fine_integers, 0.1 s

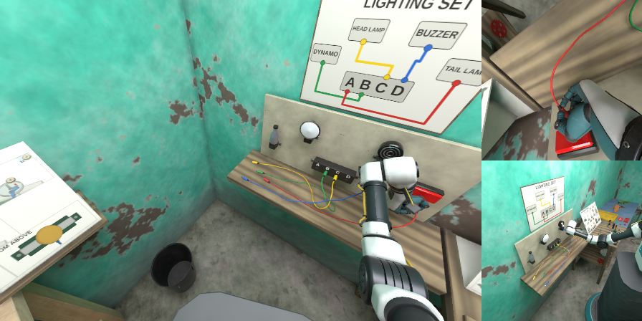R 543 -493 105, 3 -94 -35, 14 35 -93, 1, tips 17 35 106, 19 56 108, 7 45 63, -10 43 56, -22 42 51. Base. Head 13 41. Camera 93 14 649, 71 17 -68, 22 -98 -1
54251,-49317,10478,1474,24958,-17242,83,1726,3457,10616,1910,5570,10776,666,4511,6291,-1018,4298,5601,-2189,4150,5111,0,0,0,2190,7143

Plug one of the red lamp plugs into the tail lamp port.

54745,-49425,10685,1474,24935,-17204,0,1976,5626,9308,2299,3656,9350,667,4464,6324,-1023,4257,5599,-2114,4099,5147,4,4,3,2186,7160
